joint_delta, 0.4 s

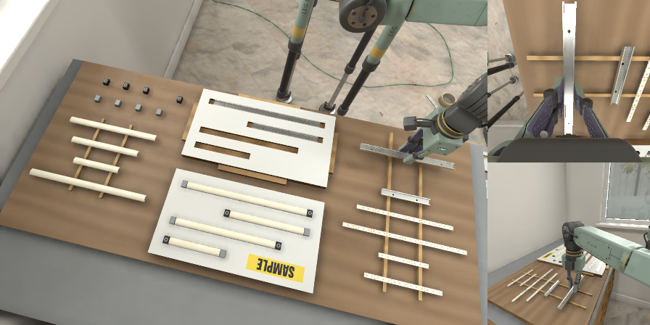R joints -101 98 77 125 76 96 60, 530 230 68, 0 0 -100, 100 8 0, 16. Torso joints 589. Base. Camera 947 -102 737, -36 -9 -93, -30 95 3

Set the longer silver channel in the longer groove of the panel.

R594542470541445484357494 B500500500
